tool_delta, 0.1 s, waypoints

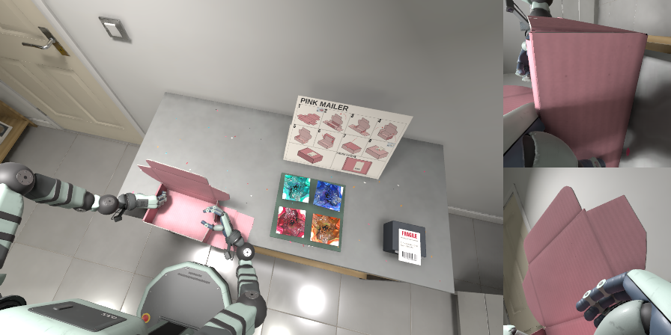R -175 934 193, -97 1 23, 21 -41 89, 29, tips 14 19 104, 18 61 106, 3 60 105, -10 61 102. L -379 988 288, 19 77 61, -96 1 28, 5, tips 10 -33 104, 17 -50 104, 4 -50 104, -10 -51 102. Base. Camera 1819, 0 92 39, 100 0 0

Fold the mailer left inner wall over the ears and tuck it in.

R496500500500500501501t496498500i500500500m500501500r499501500 L505500506500500500495t501481491i500502499m500504498r501504498 B500500500
